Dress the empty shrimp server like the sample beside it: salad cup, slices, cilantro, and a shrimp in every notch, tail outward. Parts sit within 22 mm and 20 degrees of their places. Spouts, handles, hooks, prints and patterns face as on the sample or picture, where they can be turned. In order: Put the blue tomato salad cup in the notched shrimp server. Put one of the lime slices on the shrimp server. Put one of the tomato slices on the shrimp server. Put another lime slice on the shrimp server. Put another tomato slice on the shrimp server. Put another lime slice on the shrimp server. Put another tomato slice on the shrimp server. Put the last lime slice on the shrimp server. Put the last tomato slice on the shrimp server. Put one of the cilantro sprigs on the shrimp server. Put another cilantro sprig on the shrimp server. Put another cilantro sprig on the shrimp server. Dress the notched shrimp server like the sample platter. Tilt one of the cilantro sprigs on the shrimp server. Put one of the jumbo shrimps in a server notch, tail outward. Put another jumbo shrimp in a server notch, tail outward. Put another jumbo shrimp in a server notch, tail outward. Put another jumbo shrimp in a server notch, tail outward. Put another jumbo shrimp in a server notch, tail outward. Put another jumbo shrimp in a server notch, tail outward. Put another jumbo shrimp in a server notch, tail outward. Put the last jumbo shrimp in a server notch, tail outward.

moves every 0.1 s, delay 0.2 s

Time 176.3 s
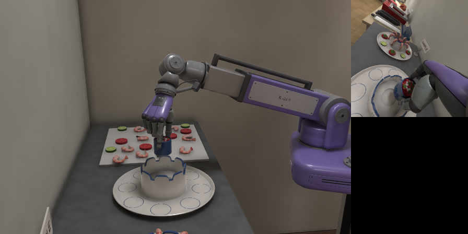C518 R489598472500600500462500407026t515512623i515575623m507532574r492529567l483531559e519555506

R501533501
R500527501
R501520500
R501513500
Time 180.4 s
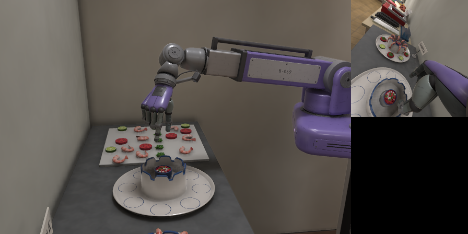C518 R488581472500600500462500407040t515507622i516588622m506536587r492531578l482532570e520534506

R501487501e500487499
hold
hold
hold
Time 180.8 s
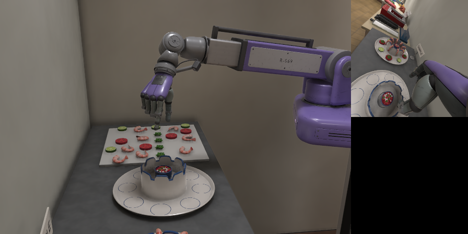C518 R489575472500600500462500407040t515507622i516588622m506536587r492531578l482532570e520528506

hold
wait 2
Rt500499500i500501500
Rt500495500i500505499
Rt500489500i500511497
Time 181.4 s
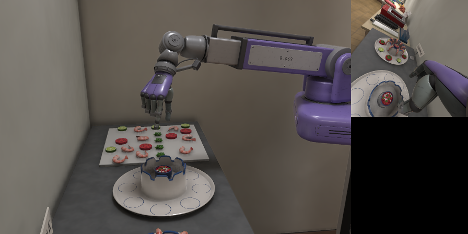C518 R488575472500600500462500407040t515507622i516588622m506536587r492531578l482532570e520529506

Rt500485500i500513497
Rt500487500i500510497
hold
hold
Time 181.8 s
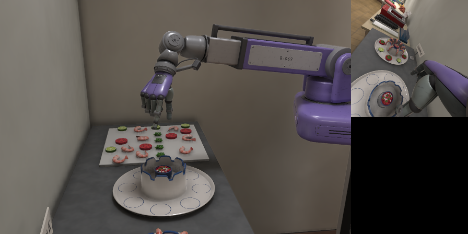C518 R488575472500600500462500407062t515492622i516602619m506536587r492531578l482532570e520529506

hold
R500503512500501500500t500501500i500499500
R498508525500502500500t500504500i500496501
R496513542500506500500t500508500i500493502
R495517554500511500500t500510500i500491503
